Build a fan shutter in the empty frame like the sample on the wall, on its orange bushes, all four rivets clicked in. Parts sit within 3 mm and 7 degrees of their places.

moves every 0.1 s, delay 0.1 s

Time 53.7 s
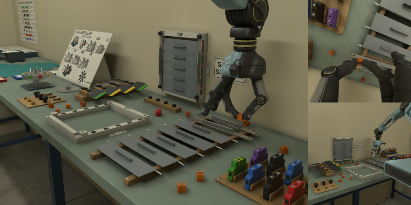C516 R557570455503600499417503556008t500483675i530597676m500515677r470596676e473444402

R432497512500506501500
R431499512500506501500
R432500512500506501500
R433501511500505501500
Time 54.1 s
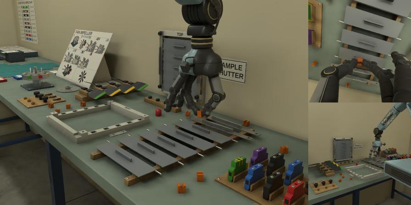C516 R529570459503600499423503563008t500483675i530597676m500515677r470595676e459428405

R433501511500505501500
R432502511500506502500
R432503511501506502500
R432504511500506501500
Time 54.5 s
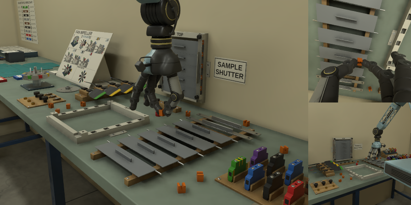C516 R501570463503600499428503569008t500483675i530597676m500515677r470595676e446416409

R432505511500506501500
R434505511500505501500
R441505509500505501500
R450506508500504501500
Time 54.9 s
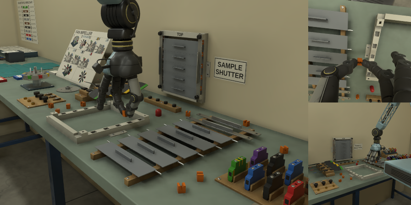C516 R474572467503600499434502575008t500483675i530597676m500515677r470595676e433409416

R464512506500503501500
R478518504
R490521502500501501500
R496520501
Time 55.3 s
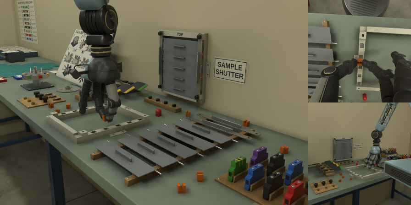C516 R461578469502600499437502577008t500483675i530597676m500515677r470595676e428407422

R499513500
hold
R501500500
hold
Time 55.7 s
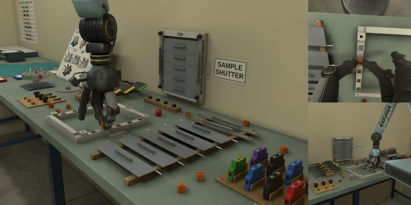C516 R460582469502600499437502578008t500483675i530597676m500515677r470595676e432410426

hold
hold
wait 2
R501501501500499500500
R502501502500498500500
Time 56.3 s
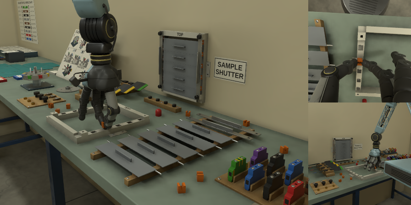C516 R461582469502600499437502578008t500483675i530597676m500515677r470595676e432410426

R502502502
hold
R501503501
R501504501
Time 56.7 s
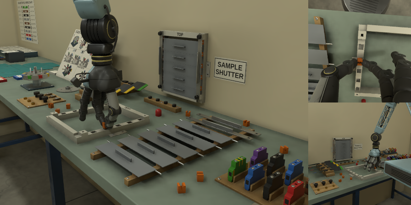C516 R461583470502600499436502577008t500483675i530597676m500515677r470595676e433410426

R501505501
R500503500
R500500500
hold
